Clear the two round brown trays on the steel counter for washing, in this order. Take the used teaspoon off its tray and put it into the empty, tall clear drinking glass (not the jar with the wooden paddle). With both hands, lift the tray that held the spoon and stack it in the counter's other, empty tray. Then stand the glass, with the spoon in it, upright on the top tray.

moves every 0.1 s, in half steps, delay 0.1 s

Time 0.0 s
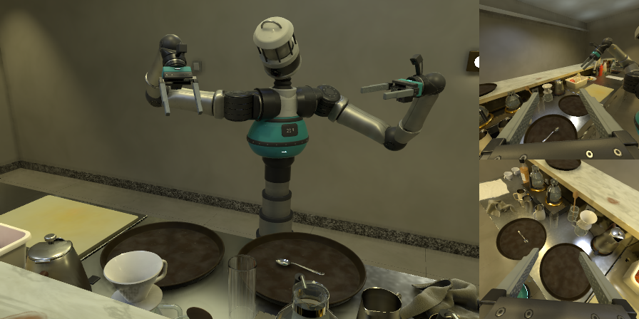C519 R462558514523573435406498465080e426558599 L594545524409507458458494590080e641595589

hold
R504504499
R508508497502496500500
R524522491504490503500
R541540484505484505500
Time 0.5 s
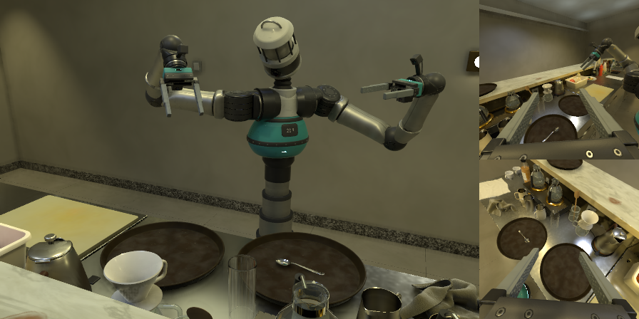C519 R464560513525574437408498461080e426558598 L594545524410507458458494590080e641595589

R560556474509476509500
R574566466511472510482
R580574461511470510500
R580576461511470510464
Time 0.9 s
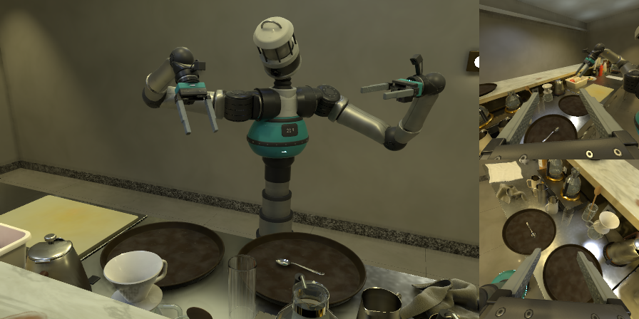C519 R479574506531580448417496444063e425557586 L594545524410507458458494590080e641595589

R582576463511472510500
R584578466509474507473
R583578470507474507500
R583578474507476507500
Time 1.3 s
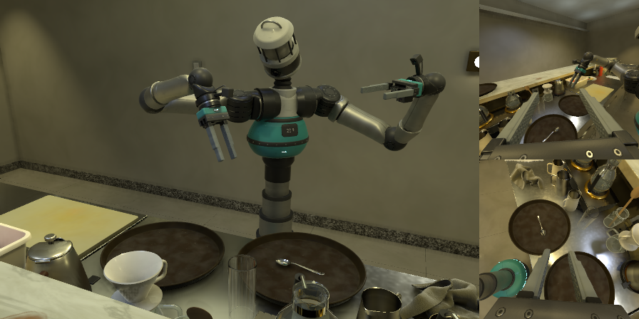C519 R497591499535585461431496428027e428560566 L594545524410507458458494590080e641595589

R582578476507478507500
R583578474507480507500
R581578471507482507500
R579576469505484505500
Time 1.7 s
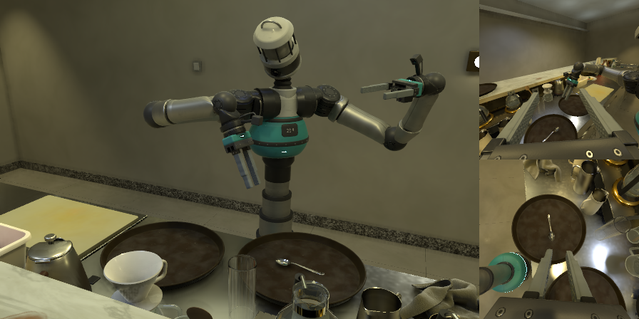C519 R515608493535589472443497418027e438569546 L594545524410507458457494590080e641595589

R579576469505484505500e560538432
R580574467503484505500e568538437
R580572465503486505500
R580576467504488503500
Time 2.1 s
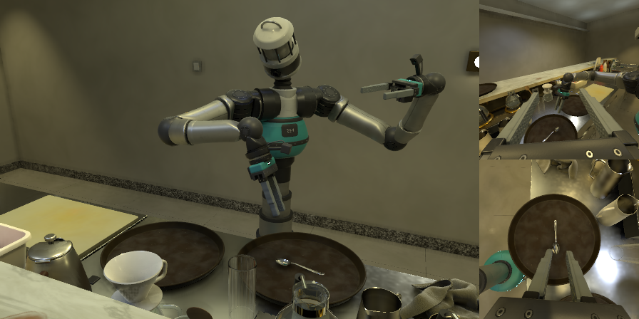C519 R532624486535591480453498412027e453578532 L594545524410507458457494590080e641595589

R578576467504490503500
R573574468502492502500
R563576473502494502500
R548576479500496502500
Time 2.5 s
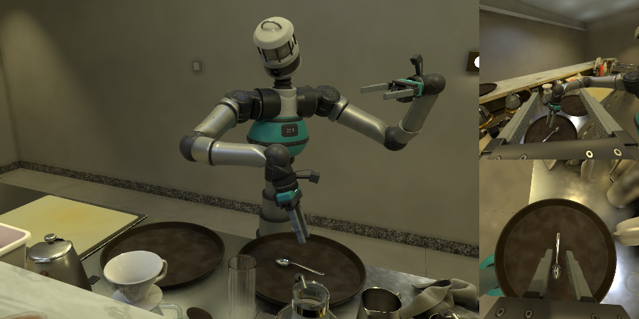C519 R548641479534593485459500409027e470587524 L594545524410507458458494590080e641595589

R528570486500498500500
R511562494
R502544498
R500526500
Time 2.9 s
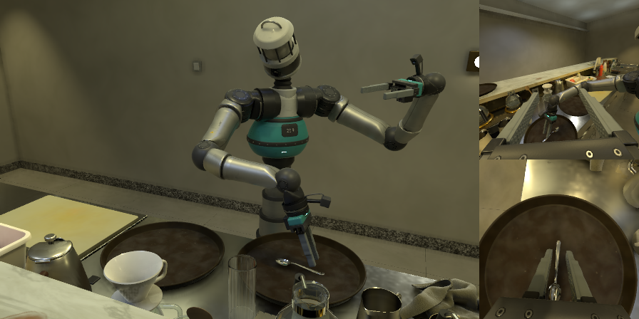C519 R552654477534593485460500408027e476593524 L594545524410507458458494590080e641595589

R498512498
R500504500
hold
hold
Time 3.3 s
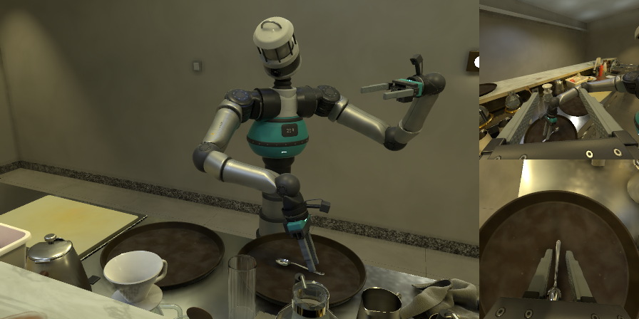C519 R552656477534593485460500408027e476593524 L594545524410507458458494590080e641595589

hold
R500502500
R502506498
R504510499
R506510501
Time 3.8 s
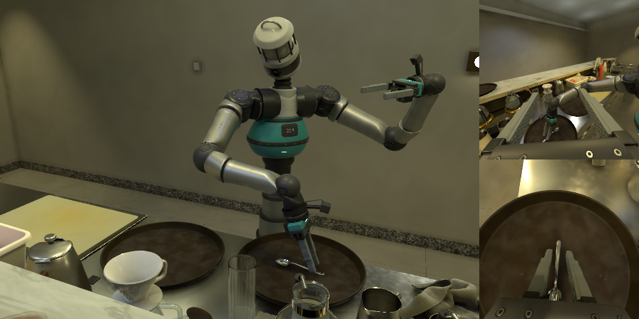C519 R553657477534593485460500408027e476594524 L594545524410507458458494590080e641595589

R504510501
R502512500
R500512500
R500512500
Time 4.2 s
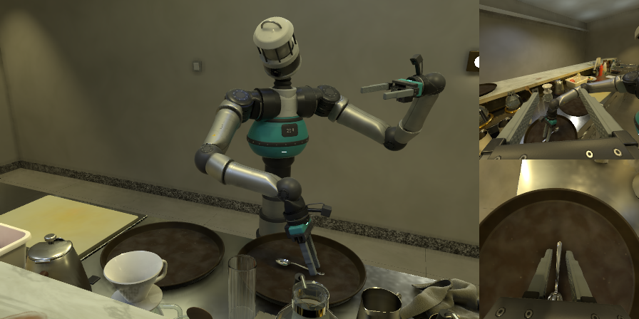C519 R553659477534593485460500408027e477595524 L594545524410507458458494590080e641595589

R500510500
R500500500
hold
hold
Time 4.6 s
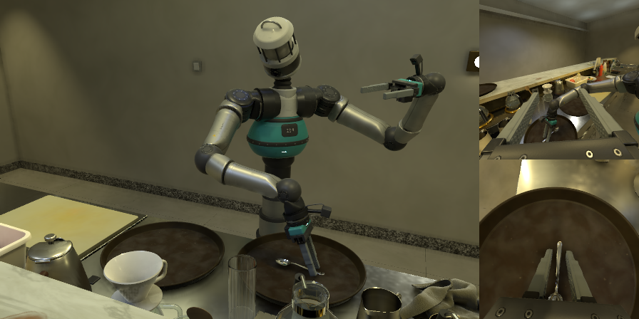C519 R553659477534593485460500408027e477595524 L594545524410507458458494590080e641595589

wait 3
R500502498500500500495
R500502498500498500473
hold
hold
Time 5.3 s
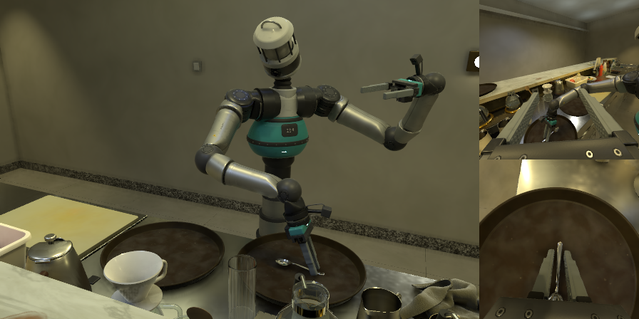C519 R554659477535593486461500408010e477595524 L594545525410507458458494590080e641595589

hold
hold
hold
R500496500
R500488500
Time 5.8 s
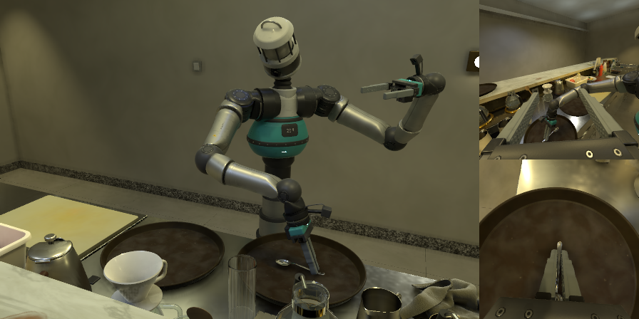C519 R553659477534593485461500408007e477595524 L594545524410507458458494590080e641595589

R501466496498502498500
R499446492497506493500
R495430481496514487500
R487420468491520478500
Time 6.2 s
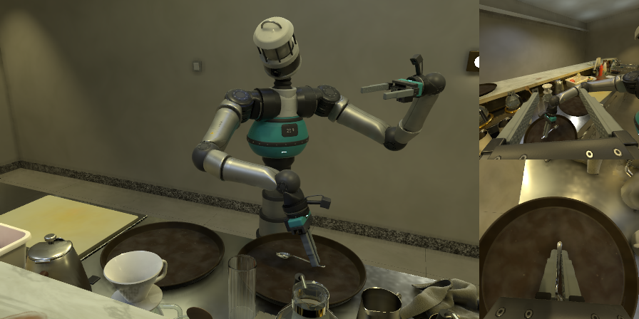C519 R553649475538591481456500410007e474592524 L594545524409507458458494590080e641595589

R474412456486526472500
R461410448484530469500
R450408444482532469500
R439408445480532473500
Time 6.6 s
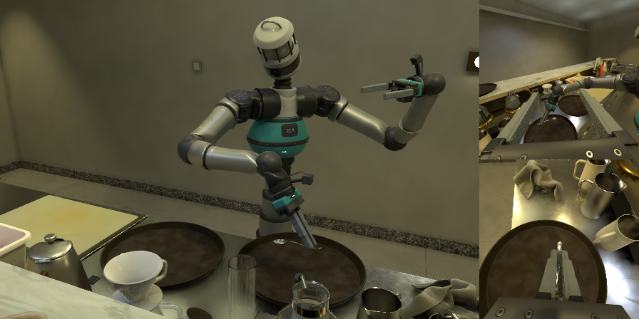C519 R545629464550578462438502422007e461587529 L594545524409507458458494590080e641595589

R431408449477530476500
R428406455477528478500
R425408461477528480500
R424410467476526484500
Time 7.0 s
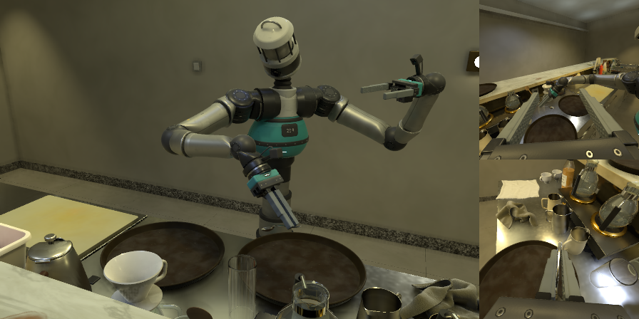C519 R529609454551561439422502437007e448581536 L594545524409507458458494590080e641595589

R431418476480522487500
R442430483483516489500
R461454488489510494500
R481476493492506497500
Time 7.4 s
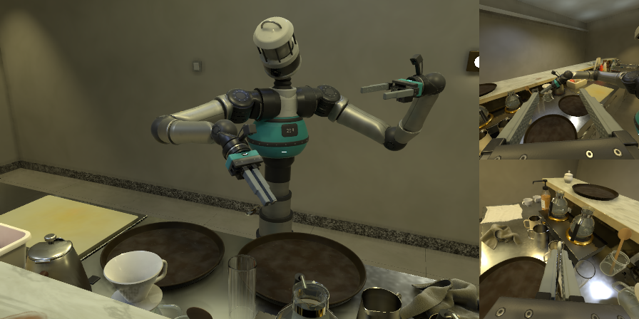C519 R516594451547548426415500447007e441575543 L594545524409507458458494590080e641595589

R494492497
R498498500
hold
hold
R499500496496500499500
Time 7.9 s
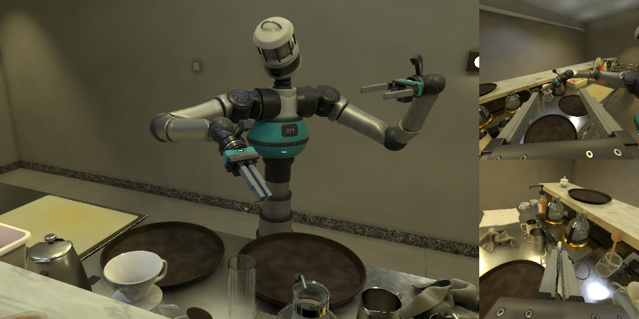C519 R516593450546547425415500448007e441575543 L594545524410507458458494590080e641595589

R495498491492500497500
R489496480483502489500
R483492467472502482500
R480490459465500477500
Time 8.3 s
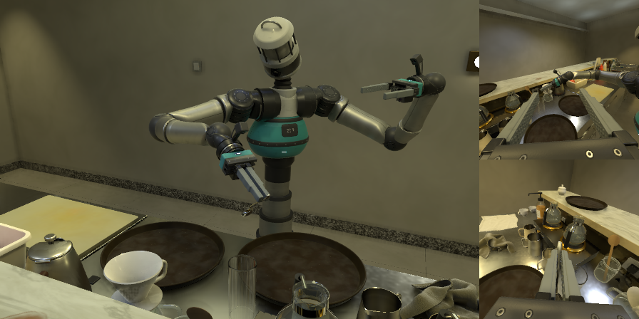C519 R513592446548533419414500449007e439576545 L594545524410507458458494590080e641595589

R478488456461498476500
R483488461461498476500
R481490463461498478500
R473496462463500478500
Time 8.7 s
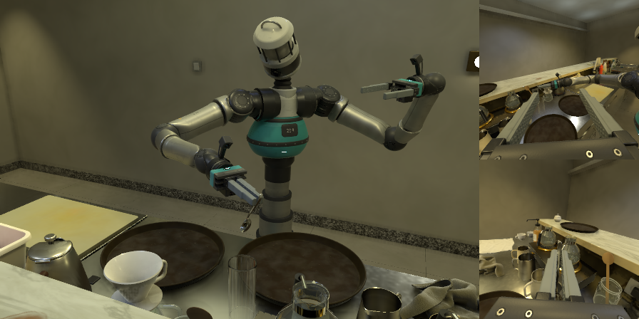C519 R509590437553501415415500447007e443590547 L594545524410507458458494590080e641595589

R473508464467502479500
R480522473472502482500
R488542484481502489500
R495560491e527524496
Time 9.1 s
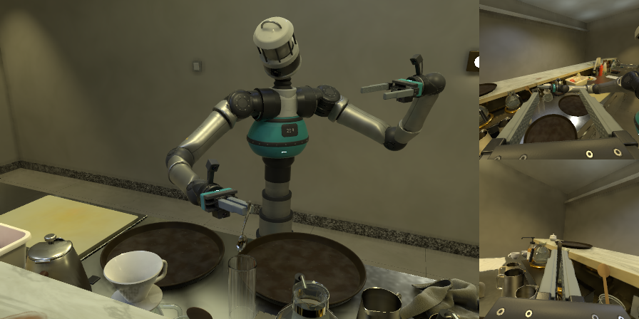C519 R504595432550477417414500448007e454606546 L594545524410507458458494590080e641595589

R501572494502500500500e513506494
R501576496509500505500e505498493
R503576496513500508500e501492492
R501566496513500508500e499490490
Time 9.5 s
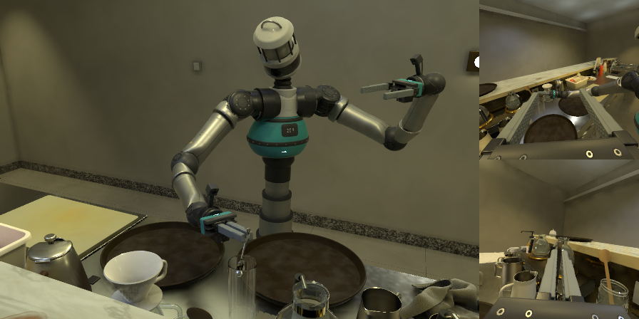C519 R504611431551482416414501448007e456607545 L594545524410507458458494590080e641595589

R500550498509500505500e501492490
R500534498e503496492
R500520500e503496494
R500510500
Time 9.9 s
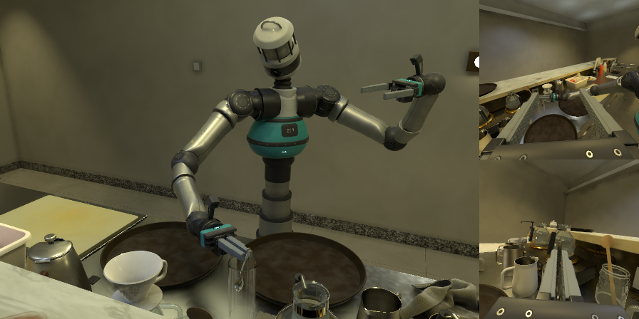C519 R504619430551487415414501448007e456606543 L594545524410507458458494590080e641595589

hold
R502500500500500500510
R502500500500500500505
hold
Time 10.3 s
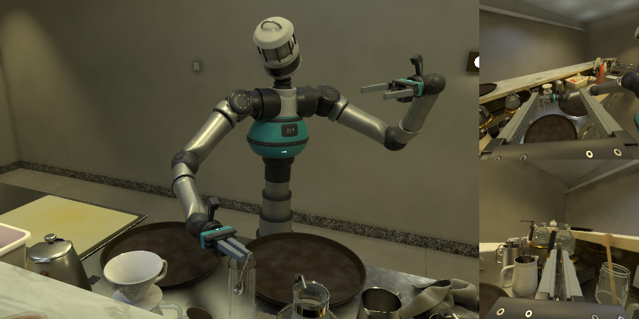C519 R504619430551487415414501449016e456605543 L594545524410507458458494590080e641595589

hold
R500500500
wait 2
R500496502 L501504496502500500500
R497490504 L500510488506498501500
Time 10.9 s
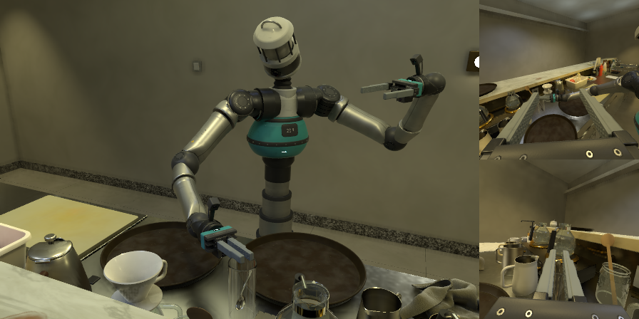C519 R505619430551487415414501448012e456605543 L594545524410507458458494590080e641595589

R492476511e476484509 L500522472514496504500
R485464520 L503538454521492505486
R476460537502500500500 L501556437531490507500
R472462553504500499500 L501570427537486507460
